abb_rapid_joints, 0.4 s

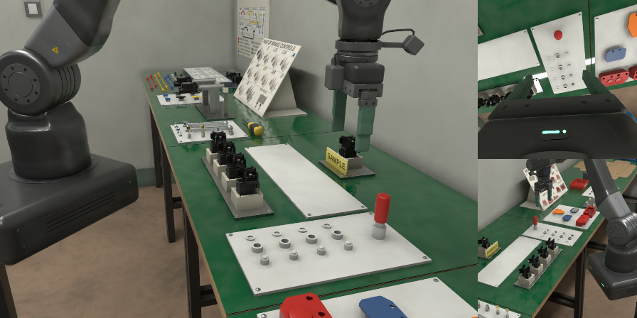R joints 63 44 70 0 66 -12, 264 -541 201, 0 0 -100, -78 -63 0, 100. Torso joints 502. Base. Camera -393 -738 406, 79 50 -35, 54 -84 0
MoveAbsJ [62.9,44.3,69.8,0.2,65.9,-11.9], vmax, fine, tool0;
g_MoveTo 100.4;
Set_torso [501.8];
Set_base [0.0,0.0,0.0];

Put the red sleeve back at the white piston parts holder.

Stop;
